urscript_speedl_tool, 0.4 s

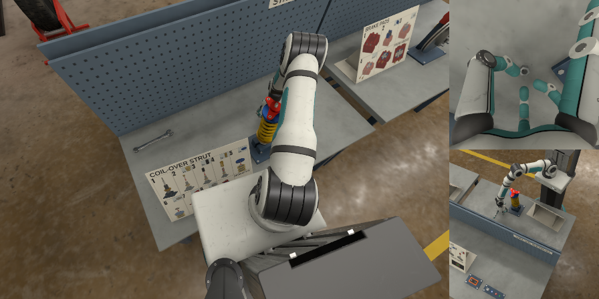R 241 952 664, 0 100 0, -92 0 -40, 32, tips 0 -24 133, 111 -36 131, 14 20 133, -14 20 132, -111 -36 131. Base. Head -19 64. Camera 983, 0 90 44, 100 0 0

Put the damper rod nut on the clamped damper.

speedl(in_tool([-0.001, 0.001, 0.062, 0.00, -0.01, 0.02]), a=5)
rq_move(203)
set_thumb([0.000, 0.000, 0.000])
set_index([0.000, 0.000, 0.000])
set_middle([0.000, 0.000, 0.000])
set_ring([0.000, 0.000, 0.000])
set_little([0.000, 0.000, 0.000])
set_base([0.000, 0.000, 0.000])
set_head([0.00, 0.00])
